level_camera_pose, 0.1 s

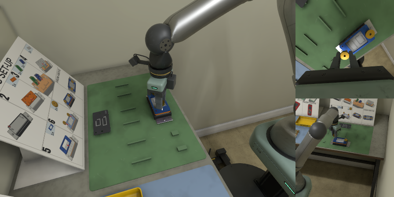R 19 423 450, 0 100 0, 36 0 93, 24. Camera 498, -4 67 74, 100 6 0
R505606362500600500536500593024

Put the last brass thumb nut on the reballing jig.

R506608364500600500508500600017
